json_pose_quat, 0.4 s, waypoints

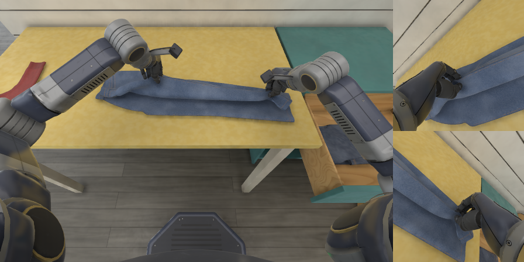R 538 -255 852, 7 0 -100, 100 -1 7, 0, tips 15 45 121, 20 59 125, 4 58 124, -12 53 121, -28 55 109. L 579 134 875, -2 0 -100, -100 0 2, 0, tips 15 -49 121, 23 -59 126, 4 -56 125, -13 -51 122, -28 -53 109. Base. Head 0 58. Camera 103 0 1313, 53 0 -85, 0 -100 0
{"right": {"position": [0.538, -0.255, 0.852], "rotation": [0.023, 0.709, 0.704, 0.025], "gripper": 0.000, "thumb": [0.015, 0.045, 0.121], "index": [0.020, 0.059, 0.125], "middle": [0.004, 0.058, 0.124], "ring": [-0.012, 0.053, 0.121], "little": [-0.028, 0.055, 0.109]}, "left": {"position": [0.579, 0.134, 0.875], "rotation": [0.009, 0.705, -0.709, -0.007], "gripper": 0.000, "thumb": [0.015, -0.049, 0.121], "index": [0.023, -0.059, 0.126], "middle": [0.004, -0.056, 0.125], "ring": [-0.013, -0.051, 0.122], "little": [-0.028, -0.053, 0.109]}, "base": [0.000, 0.000, 0.000], "head": [0.000, 1.012]}

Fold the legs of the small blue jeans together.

{"right": {"position": [0.541, -0.257, 0.867], "rotation": [0.034, 0.708, 0.704, 0.036], "thumb": [0.020, 0.077, 0.102], "index": [0.020, 0.035, 0.114], "middle": [0.005, 0.047, 0.119], "ring": [-0.012, 0.054, 0.121]}, "left": {"position": [0.580, 0.134, 0.887], "rotation": [-0.011, 0.705, -0.709, 0.011], "thumb": [0.021, -0.079, 0.101], "index": [0.019, -0.033, 0.114], "middle": [0.005, -0.046, 0.120]}, "head": [-0.002, 1.011]}
